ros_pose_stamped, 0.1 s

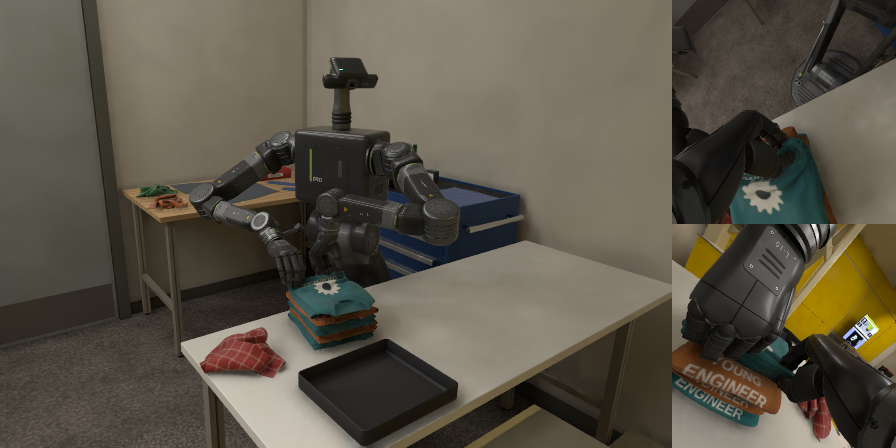R 376 100 913, 23 44 -87, 40 77 49, 3, tips 15 43 122, 21 61 125, 4 61 125, -13 57 122, -27 58 110. L 266 160 913, 10 48 -87, 17 85 49, 3, tips 20 -40 123, 21 -59 126, 4 -57 125, -13 -53 122, -27 -54 109. Base. Camera 1423 885 1482, -81 -51 -29, -54 84 2
right_pose: {position: {x: 0.3757, y: 0.0998, z: 0.9133}, orientation: {x: 0.229, y: 0.939, z: 0.248, w: 0.062}}
right_gripper: {position: 0.0030}
right_thumb: {thumb_x: 0.0148, thumb_y: 0.0428, thumb_z: 0.1218}
right_index: {index_x: 0.0207, index_y: 0.0609, index_z: 0.1253}
right_middle: {middle_x: 0.0045, middle_y: 0.0607, middle_z: 0.1247}
right_ring: {ring_x: -0.0130, ring_y: 0.0573, ring_z: 0.1217}
right_little: {little_x: -0.0274, little_y: 0.0578, little_z: 0.1095}
left_pose: {position: {x: 0.2662, y: 0.1598, z: 0.9135}, orientation: {x: 0.097, y: 0.962, z: 0.254, w: 0.026}}
left_gripper: {position: 0.0028}
left_thumb: {thumb_x: 0.0199, thumb_y: -0.0403, thumb_z: 0.1231}
left_index: {index_x: 0.0207, index_y: -0.0593, index_z: 0.1257}
left_middle: {middle_x: 0.0041, middle_y: -0.0567, middle_z: 0.1247}
left_ring: {ring_x: -0.0125, ring_y: -0.0532, ring_z: 0.1217}
left_little: {little_x: -0.0272, little_y: -0.0541, little_z: 0.1094}
base: {forward: 0.0000, left: 0.0000, turn_left: 0.000}

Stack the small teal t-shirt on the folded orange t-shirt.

right_pose: {position: {x: 0.3754, y: 0.0994, z: 0.9105}, orientation: {x: 0.229, y: 0.938, z: 0.252, w: 0.060}}
right_gripper: {position: 0.0000}
right_thumb: {thumb_x: 0.0174, thumb_y: 0.0599, thumb_z: 0.1139}
right_index: {index_x: 0.0204, index_y: 0.0489, index_z: 0.1207}
right_middle: {middle_x: 0.0043, middle_y: 0.0551, middle_z: 0.1222}
right_ring: {ring_x: -0.0128, ring_y: 0.0566, ring_z: 0.1212}
left_pose: {position: {x: 0.2659, y: 0.1584, z: 0.9107}, orientation: {x: 0.097, y: 0.961, z: 0.258, w: 0.025}}
left_gripper: {position: 0.0000}
left_thumb: {thumb_x: 0.0179, thumb_y: -0.0616, thumb_z: 0.1132}
left_index: {index_x: 0.0201, index_y: -0.0435, index_z: 0.1197}
left_middle: {middle_x: 0.0045, middle_y: -0.0515, middle_z: 0.1224}
left_ring: {ring_x: -0.0125, ring_y: -0.0525, ring_z: 0.1219}
left_little: {little_x: -0.0271, little_y: -0.0545, little_z: 0.1094}
